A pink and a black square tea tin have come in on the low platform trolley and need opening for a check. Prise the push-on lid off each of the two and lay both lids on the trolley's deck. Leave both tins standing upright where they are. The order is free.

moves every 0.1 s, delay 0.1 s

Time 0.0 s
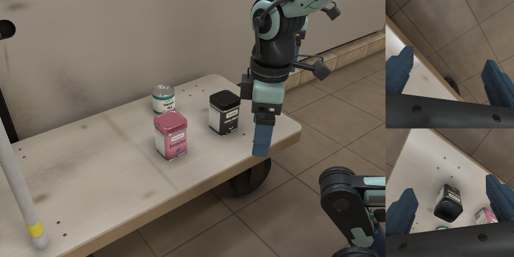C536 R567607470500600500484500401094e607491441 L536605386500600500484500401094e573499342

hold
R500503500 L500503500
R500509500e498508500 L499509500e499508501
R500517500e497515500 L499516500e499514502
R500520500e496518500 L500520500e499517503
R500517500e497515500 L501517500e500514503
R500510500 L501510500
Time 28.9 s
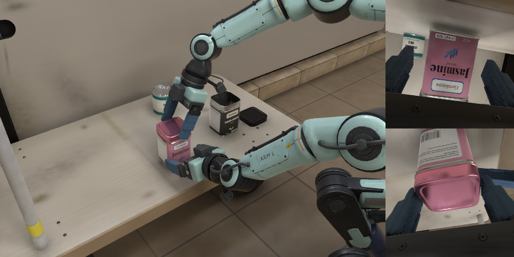C536 R491644443465591477556500417081e576555441 L497660436447541574419500441094e575586361

R514505483
R510506488
R506505493
hold
R501501499
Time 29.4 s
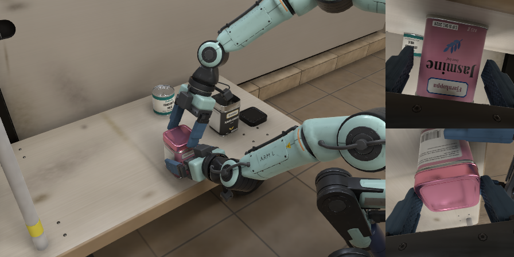C536 R496646438466591476558500419081e577550443 L497660436447541574419500441094e575586361

hold
hold
L500500500500500500460
L500500500500500500460
R500500500500499500500 L500500500500500500460
L500500500500500500490
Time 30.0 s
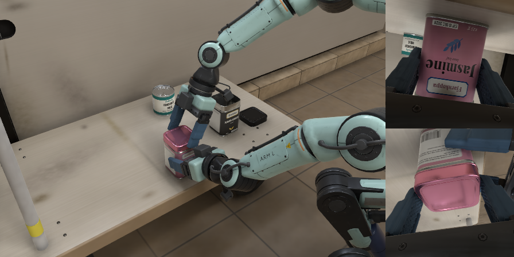C536 R496646437466591475558500419081e577550443 L497660436447541574419500441073e574586360

L500500500500500500490
L500500500500500500490
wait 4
R500498500498500498500
R500496500496500497500
R500490500
R501484499498500499500
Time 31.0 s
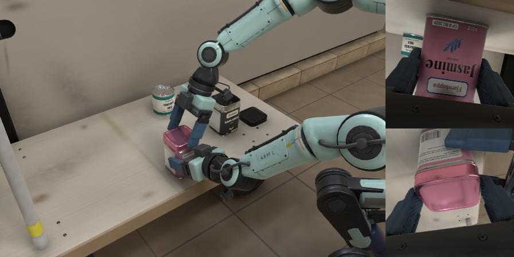C536 R496646438466591474559499419081e577551443 L497660436446542574419500441073e574585361

R501474498500500500500
R501470500502500501500
R500477500503500502500
R500486500
hold
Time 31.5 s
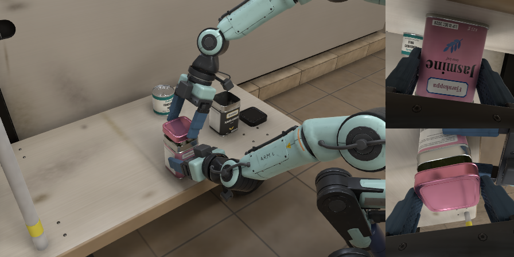C536 R496637437466591474559499419081e578544444 L497660436446541574419500441073e575586361

hold
hold
hold
R513495507500505500500 L500500500500500500521
R527490514500511500500
R537486519500518500500
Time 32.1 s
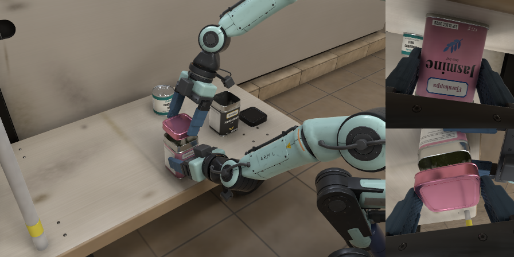C536 R496636437465591475558500419081e579541444 L497660436446541574419500441081e575586361

R539486518499522500500 L501500500
R535489515499525499500 L502501497
R531491513500526499500 L505500494499500499500
R527494512500527499500 L507500491
R523497511500527500500 L509499489
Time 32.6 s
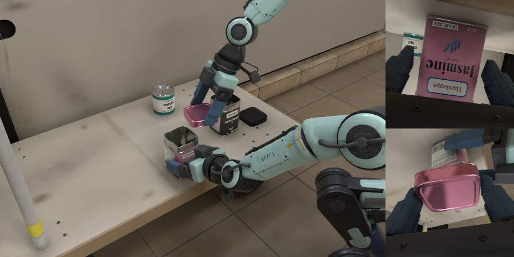C536 R510631444460591486533500406081e586525447 L497660435446541574419500441094e574585361

R521501511500527500500 L510500487
R518504510500527500500 L510498486499500500500
R516508510500527500500 L511498485
R514510509500527500500 L512497484
R512514509501527500500 L513498483499500499500
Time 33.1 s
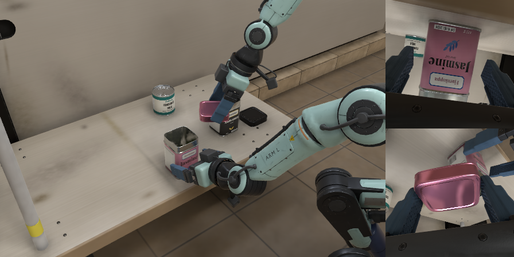C536 R518631448458591501497499400081e585517440 L501659430447542573419500441094e574576365

R509517508501527500500 L513497483
R507521508501526500500 L512497483
R505525508500526500500 L512497482
R503529508500526500500 L511497482
R502533507500527500500 L509497481
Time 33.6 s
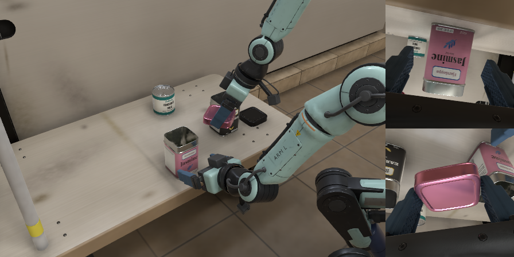C536 R522639451461591516461500408081e577519429 L506658423447543573419500441094e574569368

R500538506501527500500 L505497481499501500500
R498544505501527500500 L501497481499501499500
R495551505501526500500 L495499484
R493555505501524500500 L490501487499501499500
R493551503500518500500 L486502491499501499500
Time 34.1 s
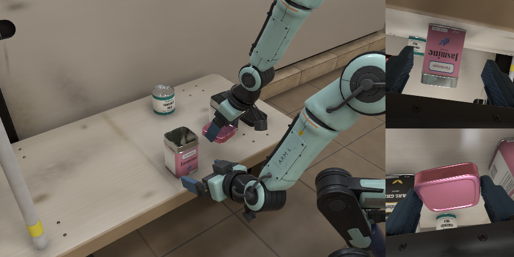C536 R522654454470591529431500428081e567534416 L508657416448544573419500442094e572565367

R495541501500512500500 L485502493498500499500
R497529500 L487502493e498503496
R499519500500503500500 L489502492498499499500
L493502494498499499500
L496501497499499499500
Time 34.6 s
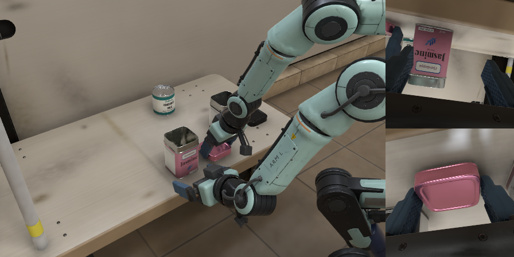C536 R520670454475591534419500441081e563553408 L503658413448546572419500442094e570566365

hold
R500501500500500500500
hold
hold
R500501500500500500514
hold
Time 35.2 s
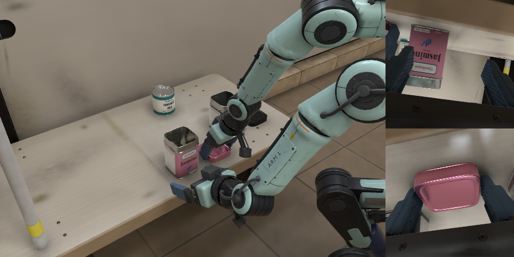C536 R520671454475591534419500441085e563554408 L502658412448547571419500441094e570566364

hold
hold
R500497500
R502485500498500498500
R505470500495499496500
R510454501491498493500
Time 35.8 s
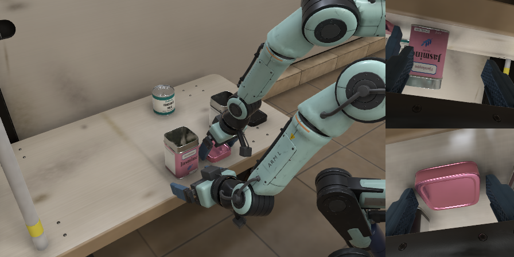C536 R520669454476591533419500441094e563553408 L502658412448547571419500441094e570566365

R514443501487497490500
R514437498485496488500
R511435494485495488500
R499438485488496490500
R485444477492498494500
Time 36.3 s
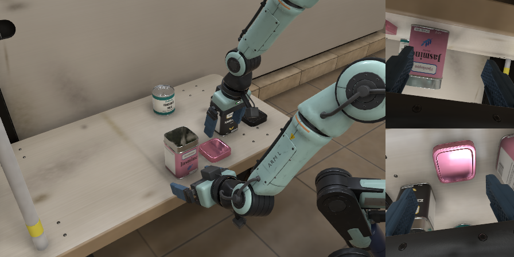C536 R524647454487598517422500437094e567532413 L502658412448547571419500441094e570566364

R468457468498500499500
R455470464504502503500 L500500499
R448485463510504507500
R445495465514505510500
R450503472516504512500
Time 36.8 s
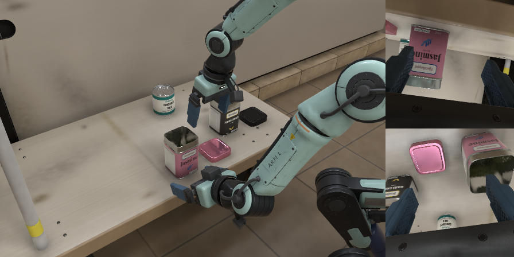C536 R511633442486597518421500438094e567526403 L502658412448547571419500441094e570566364

R458507480515503512500
R472507488511502509500
hold
R493502498503500503500
L500500501
